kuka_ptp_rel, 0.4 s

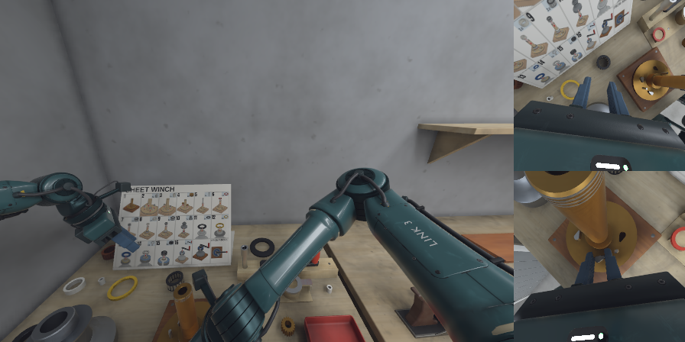R joints 99 20 -117 128 -131 58 83, 364 17 84, 39 33 -86, 65 -76 0, 20. L joints 116 39 -124 81 -52 57 -36, 574 183 205, 18 -38 -91, -89 -45 1, 31. Torso joints 433. Base. Head -18 19. Camera 118 -28 543, 90 -28 -33, -30 -95 0

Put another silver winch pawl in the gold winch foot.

R: PTP_REL {A1 -2.36, A2 -0.38, A3 -0.93, A4 -0.97, A5 -2.80, A6 0.05, A7 0.59}
R: GRIP(0.0)
